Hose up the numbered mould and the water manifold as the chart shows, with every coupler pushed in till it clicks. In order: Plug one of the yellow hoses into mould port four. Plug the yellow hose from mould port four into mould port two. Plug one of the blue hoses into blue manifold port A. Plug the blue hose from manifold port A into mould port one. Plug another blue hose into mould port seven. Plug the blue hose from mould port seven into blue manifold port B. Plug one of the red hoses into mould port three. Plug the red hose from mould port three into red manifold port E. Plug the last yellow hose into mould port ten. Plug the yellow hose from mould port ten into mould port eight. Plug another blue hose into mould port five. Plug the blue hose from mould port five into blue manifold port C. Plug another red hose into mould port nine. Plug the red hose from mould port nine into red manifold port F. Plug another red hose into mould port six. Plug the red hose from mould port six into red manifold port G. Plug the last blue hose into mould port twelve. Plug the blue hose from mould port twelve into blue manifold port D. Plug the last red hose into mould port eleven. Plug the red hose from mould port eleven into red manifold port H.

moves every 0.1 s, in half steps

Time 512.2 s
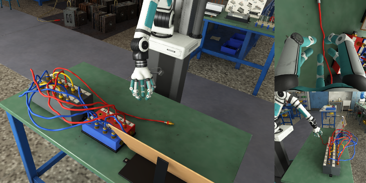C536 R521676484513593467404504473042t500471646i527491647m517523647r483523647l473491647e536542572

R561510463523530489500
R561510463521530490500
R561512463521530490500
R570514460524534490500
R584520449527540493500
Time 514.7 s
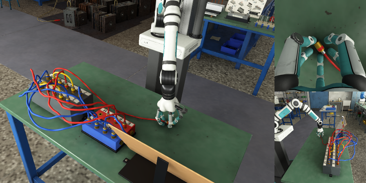C536 R552699466513599496404513525041t500471646i527491647m517523647r483523647l473491647e548567544

Rt500500501
hold
R500502506
hold
hold
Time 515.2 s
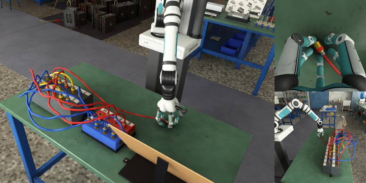C536 R552700466513599496404513525042t500471647i527491647m517523647r483523647l473491647e548567544

hold
hold
hold
Rt500501499
hold
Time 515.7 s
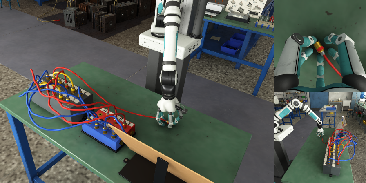C536 R552700466513599496404513525042t500471647i527491647m517523647r483523647l473491647e548567544

Rt500504500i497501500m499498500r501498500l503501500
Rt500505500i495502500m497496500r503496500l506502500
Ri495502500m497496500
Rt500505500i495502500m497496500r503496500l506502500
Rt500505500i495502500m497496500r503496500l506502500
